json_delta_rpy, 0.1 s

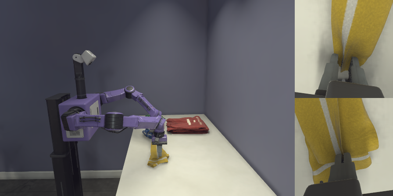R 565 -138 843, 0 0 -100, 100 -1 0, 2. L 549 130 814, -1 0 -100, -100 1 1, 21. Base. Camera 528 -1280 1456, -2 98 -21, 100 2 -3

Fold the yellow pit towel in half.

{"right": {"grip": 0.00}, "left": {"position": {"x": -1.7, "y": 0.0, "z": -0.1}, "grip": 0.15}}
